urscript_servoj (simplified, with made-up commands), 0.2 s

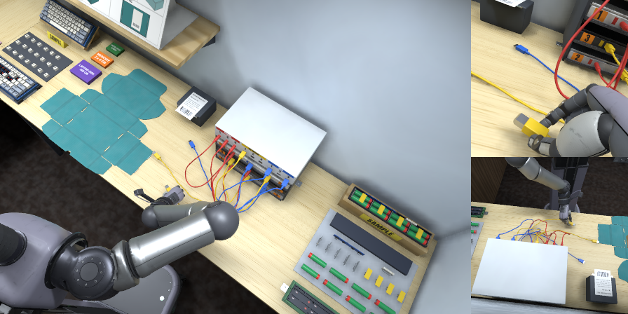R joints 93 46 32 129 -2 66 -12, 397 -114 35, 24 41 -88, 85 -52 -1, 3, tips 14 29 104, 13 51 105, 5 37 55, -9 35 49. Torso joints 835. Base. Camera 81 -424 1130, 44 12 -89, 36 -93 5
servoj([1.6155, 0.8100, 0.5616, 2.2565, -0.0279, 1.1591, -0.2092])
rq_move(247)
set_thumb([0.014, 0.029, 0.104])
set_index([0.013, 0.051, 0.105])
set_middle([0.005, 0.037, 0.055])
set_ring([-0.009, 0.035, 0.049])
set_torso([0.835])
set_base([0.000, 0.000, 0.0000])

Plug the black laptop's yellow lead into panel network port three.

servoj([1.5585, 0.7638, 0.6494, 2.2755, 0.1055, 1.3387, -0.1309])
rq_move(254)
set_thumb([0.014, 0.038, 0.101])
set_index([0.014, 0.042, 0.102])
set_middle([0.005, 0.037, 0.054])
